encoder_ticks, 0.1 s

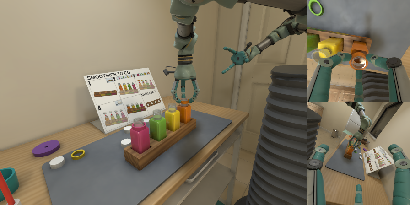R joints -50 114 18 109 10 65 119, 424 -222 288, 15 99 -8, 99 -15 1, 142, tips 0 -82 147, 71 41 147, -71 41 147. L joints 113 38 -124 107 -100 79 -14, 481 212 154, 0 0 -100, 61 -79 0, 39, tips 0 28 146, 24 -13 146, -24 -13 146. Torso joints 370. Base. Camera 168 748 346, 65 -70 -31, -74 -67 -5
1483,3343,2254,3294,2164,2785,3403,142,0,-82,147,71,41,147,-71,41,147,3334,2482,632,3263,914,2945,1891,39,0,28,146,24,-13,146,-24,-13,146,370,0,0,2048

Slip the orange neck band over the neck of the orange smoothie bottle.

1483,3343,2254,3294,2164,2786,3403,142,0,-82,147,71,41,147,-71,41,147,3325,2481,631,3262,908,2938,1896,24,0,18,142,13,-5,141,-11,-7,141,370,0,0,2048
